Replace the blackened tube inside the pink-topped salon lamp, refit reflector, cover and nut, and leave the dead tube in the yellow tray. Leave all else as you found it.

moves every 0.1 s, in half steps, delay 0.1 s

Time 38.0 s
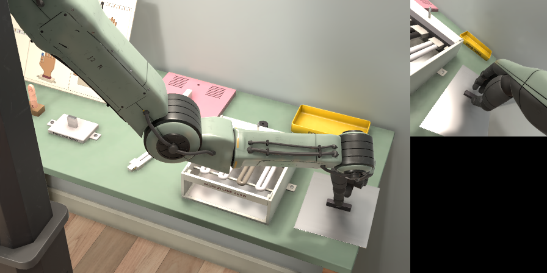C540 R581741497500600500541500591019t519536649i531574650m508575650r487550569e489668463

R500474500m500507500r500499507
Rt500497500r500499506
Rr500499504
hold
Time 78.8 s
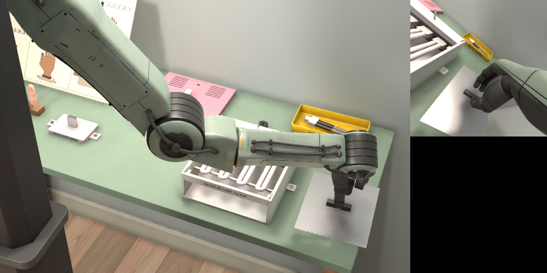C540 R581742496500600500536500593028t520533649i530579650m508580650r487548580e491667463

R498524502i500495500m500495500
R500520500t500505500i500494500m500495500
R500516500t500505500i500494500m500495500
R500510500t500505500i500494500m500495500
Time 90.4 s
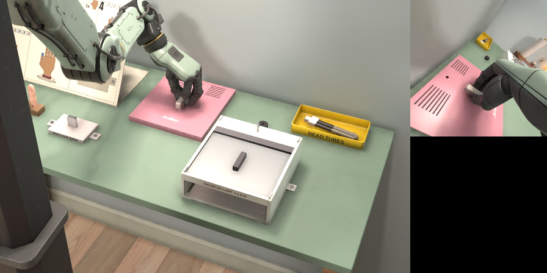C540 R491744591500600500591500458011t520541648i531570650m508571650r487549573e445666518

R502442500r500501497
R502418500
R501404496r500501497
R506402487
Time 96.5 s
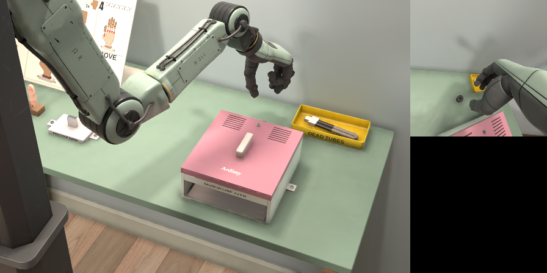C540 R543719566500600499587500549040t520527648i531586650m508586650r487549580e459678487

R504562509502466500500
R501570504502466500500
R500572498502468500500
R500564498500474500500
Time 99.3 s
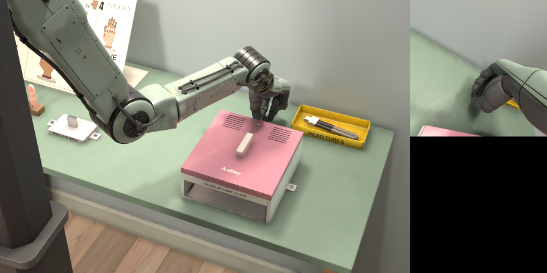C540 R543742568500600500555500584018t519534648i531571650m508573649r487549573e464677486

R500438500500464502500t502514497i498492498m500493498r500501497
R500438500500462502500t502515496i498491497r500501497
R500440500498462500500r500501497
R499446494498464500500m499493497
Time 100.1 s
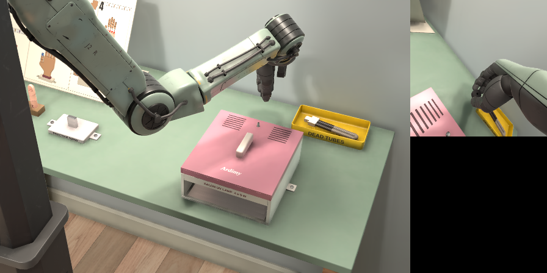C540 R542719564501600500502500600018t519535648i531570650m508573650r486551567e474673487

R485496446498464502500
R485500442498464502500
R486500440500464502500
R486504440500464500500
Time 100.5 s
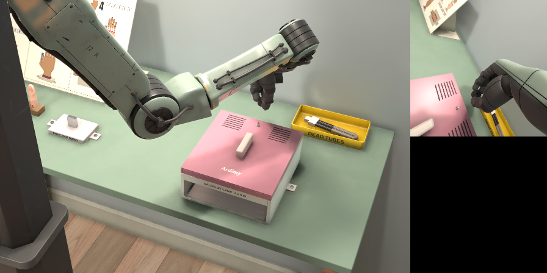C540 R539717552501600500474500597018t519535648i531570650m508573650r486552567e477672484

R487506445498464500500
R491512463496470503500
R494516481498478502500
R497512493498488500500
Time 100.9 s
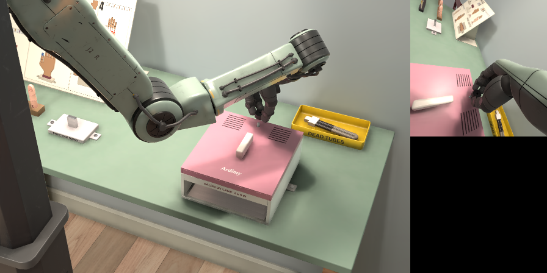C540 R537719542500600500451500587018t519535648i531570650m508573650r486552567e479672482

hold
hold
R498502500
R496504501
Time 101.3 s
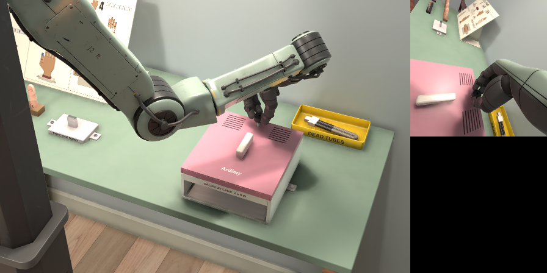C540 R537720541501600500448500586018t519535648i531570650m508573650r486552567e479672482

R496508503
R500508502
R500508500
R500508500500502500500
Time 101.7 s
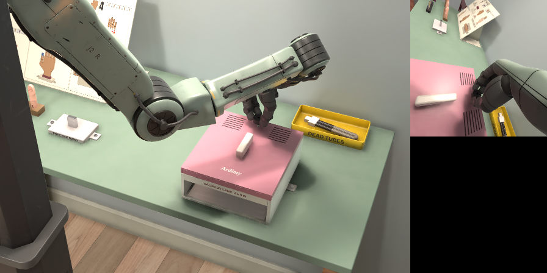C540 R536722542500600500448501586018t519535648i531570650m508573650r486552567e479672482

R500508500500516500500
R500506500500532500500
R500506500502538500500
R500504500502538500500
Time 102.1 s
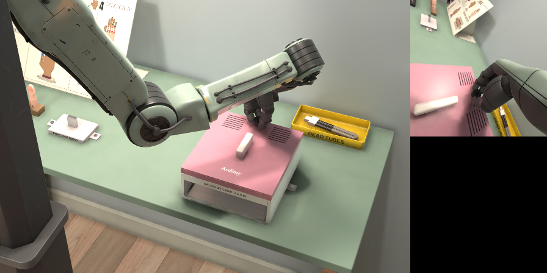C540 R537723542500600500463500593018t519534648i531570650m508572649r486552567e476674480

R500504500500538500500
R500504500500538500500
R500502500500538500500
R500502500500538500500
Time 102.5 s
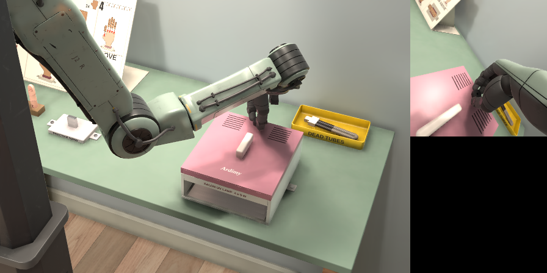C540 R537724542500600500492500600017t519535648i531570650m508572649r486552567e468678476

R500504500500538500500
R500502500500538498500
R500502500500538498500
R502502500500538500500
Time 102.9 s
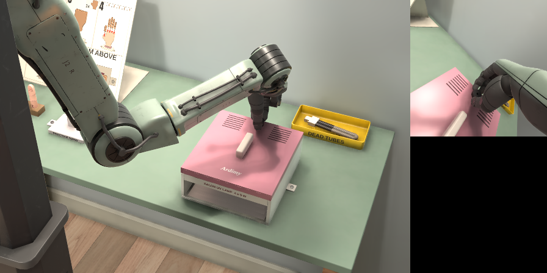C540 R537724542500600500521500598017t519535648i531570650m508572649r486552567e460681474

R502502500500538500500
R500502500500538500500
R500502500500538500500
R502502500500536498500
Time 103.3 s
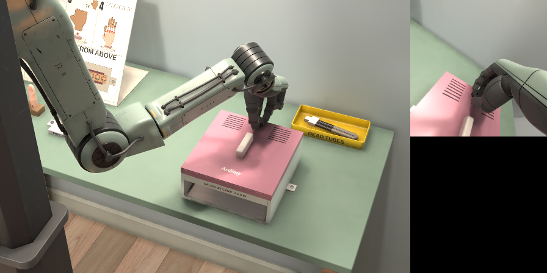C540 R537724542500600500549500587017t519535648i531570650m508572649r486552567e454682472

R500502500500536498500
R500502500500538500500
R502502500500538500500
R500502500498538500500
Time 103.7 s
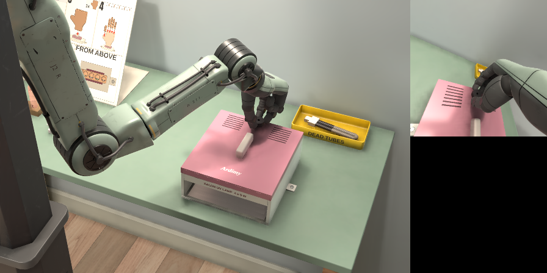C540 R537724542500600501572500569017t519535648i531570650m508572649r486552567e449683470

R500502500498538500500
R502502500500534500500
R500502498500520500500
hold
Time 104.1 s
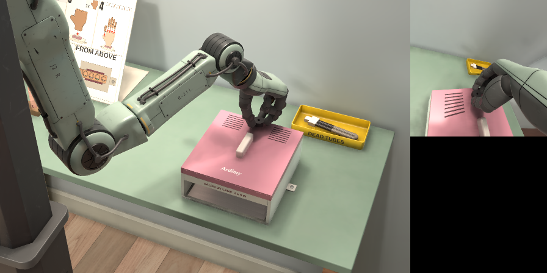C540 R537724542500600500588500547017t519535648i531570650m508572649r486552567e447684471

R500502500500502500500
hold
hold
Rt503512497i499493498m500496498
R502502500t501504499i500498499m500498499
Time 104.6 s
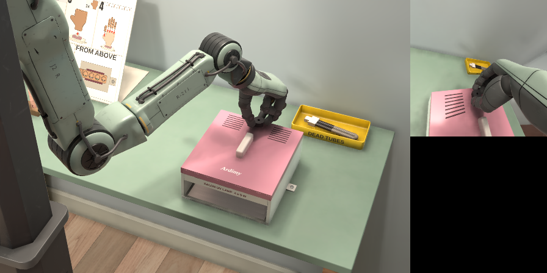C540 R537724542500600500589500546018t519535648i531570650m508572649r486552567e446684471

Rt500499500i500501500m500501500
hold
Ri499501500m500501500
Rt500499500i500501500m500501500
Rt500497500i500503500m500503500
Rt500493500i500509500m500509500r500499504
Rt500493500i499513499m500509500r500499506
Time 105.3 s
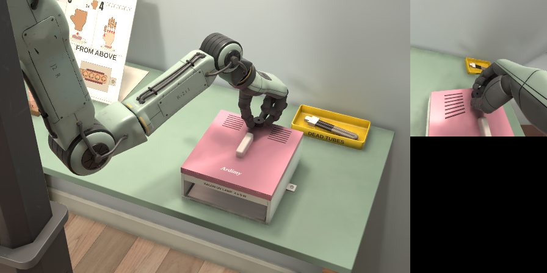C540 R537724542500600500589500546024t519531649i531574650m508575649r486551567e447684471

Rt500496500i500509500r500499507
Rt501500500i500504500r500499507
Rt501503500r500499506
R500500502r500498505
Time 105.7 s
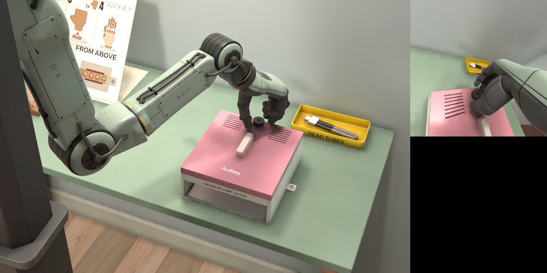C540 R537724542500600500589500546038t519526649i531584650m508583649r487550576e447684471

R503498504t500502500r500499503
R505498505
R505498505
R506498509500498500500
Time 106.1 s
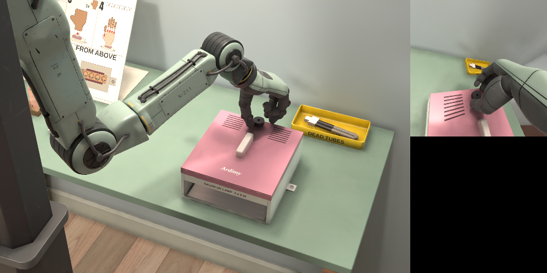C540 R538724542500600500589500546036t520528649i531584650m508583649r487548580e447683471

R506498521500488500500
R507498535500476500500
R515500536500472500500t501505500
R528500527500472500500t500507499
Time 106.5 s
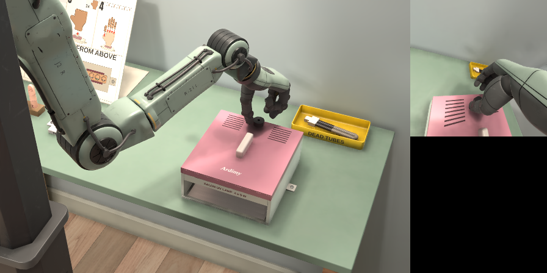C540 R539724548500600500582501557042t520523649i531584650m508583649r487549580e450683474

R534502510500472500500t498509499
R533500493502470498500t495508499
R524500475502470498500t491505499
R506500466500470500500t493500500
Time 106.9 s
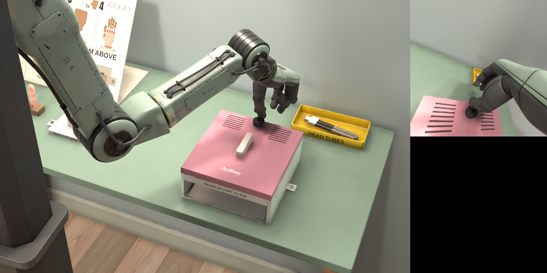C540 R545724550500600500568500573030t522534648i531584650m508583649r487549580e457681477

R486500468500472500500t495496500
R473500475500472500500t497494501
R463500487500472500500t500492501
R459500500500472500500t502493501
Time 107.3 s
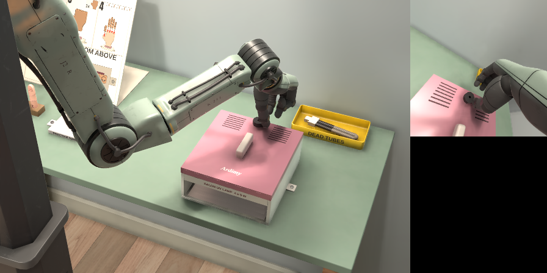C540 R542723543501600500551500586032t514533648i531584650m508583649r487549580e457681474

R463500517500472502500t505495501
R471500530500472502500t506498501
R487502537500472500500t506502500
R501502538500472500500t505505500
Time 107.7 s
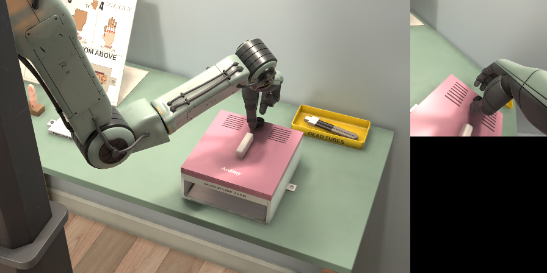C540 R535723546500600500533500594042t517523649i531584650m508583649r487549580e456682474

R516500531500472502500t502507499
R529500521500472500500t499508499
R535498501500472500500t494506499
R533498483500472500500t490502499
